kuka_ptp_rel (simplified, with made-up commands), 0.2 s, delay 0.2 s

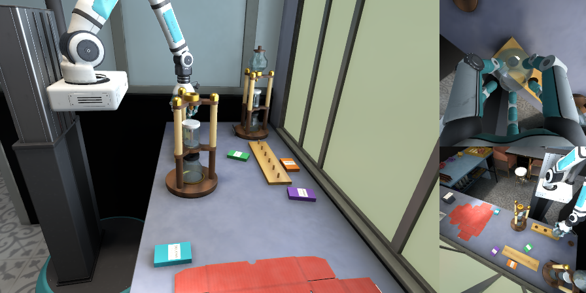R joints -30 27 127 0 26 132, 412 206 136, 0 0 -100, -21 -98 0, 66, tips 0 -41 146, 39 -12 147, 24 33 147, -24 33 147, -39 -13 147. Torso joints 732. Base. Camera 326 -981 531, 20 88 -43, 98 -20 4

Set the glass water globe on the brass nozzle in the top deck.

PTP_REL {A1 -0.01, A2 0.07, A3 0.00, A4 -0.01, A5 -0.09, A6 0.01}
GRIP(54.8)
SET_thumb({thumb_x 0.0, thumb_y 2.2, thumb_z 0.0})
SET_index({index_x -1.9, index_y 0.9, index_z 0.0})
SET_middle({middle_x -1.3, middle_y -1.6, middle_z 0.0})
SET_ring({ring_x 1.3, ring_y -1.6, ring_z 0.0})
SET_little({little_x 1.9, little_y 0.9, little_z 0.0})
